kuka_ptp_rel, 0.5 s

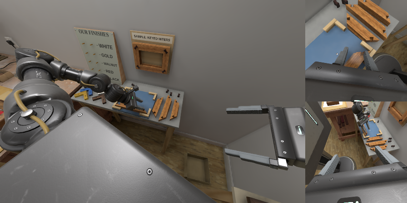R joints 128 49 -113 144 -20 14 -86, 327 -75 343, -8 79 -61, 97 20 14, 110. L joints 87 80 -121 137 -22 -29 -104, 406 325 70, 51 -36 -78, -68 -72 -12, 48. Torso joints 780. Camera 113 42 609, 52 35 -78, 55 -83 0

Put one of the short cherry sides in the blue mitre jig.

R: PTP_REL {A1 0.07, A2 0.18, A3 -0.02, A4 0.00, A5 -0.02, A6 0.17, A7 -0.05}
L: PTP_REL {A1 9.12, A2 -29.54, A3 -6.81, A4 2.02, A5 -19.32, A6 -21.67, A7 57.58}
